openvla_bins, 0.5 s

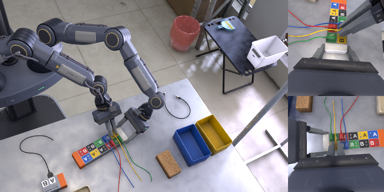R -134 154 1301, 21 87 45, -80 41 -43, 9. L -97 172 1349, -69 68 24, -58 -72 38, 70. Camera 1236, 15 -56 -82

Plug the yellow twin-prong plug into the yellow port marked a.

108 144 93 128 128 128 0 130 125 124 127 127 129 139
